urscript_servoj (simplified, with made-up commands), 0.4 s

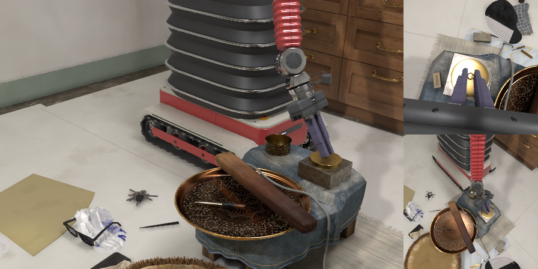R joints 33 103 53 94 19 53, 648 -298 306, 51 5 -86, 8 -100 -1, 14. Camera 1366 -1481 981, -65 63 -42, 69 72 0
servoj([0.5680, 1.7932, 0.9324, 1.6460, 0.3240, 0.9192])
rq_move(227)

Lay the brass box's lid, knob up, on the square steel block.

servoj([0.5678, 1.7966, 0.9281, 1.6437, 0.3228, 0.9219])
rq_move(200)
